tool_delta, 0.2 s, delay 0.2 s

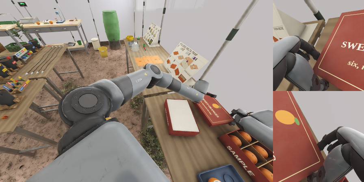R 636 580 264, 1 100 -1, 69 0 72, 29, tips 16 13 123, 26 72 125, 6 44 69, -13 40 61. L 450 581 466, 1 100 -1, -46 0 -89, 23, tips 17 -18 123, 26 -71 125, 6 -44 69, -13 -40 61. Base. Head 48 48. Camera 643, 0 74 67, 100 0 0

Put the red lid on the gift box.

R524456437500500506485t502506500i500494499m500500497r500501498 L472524437500500506485t502495499i500506499m500500497r500499498
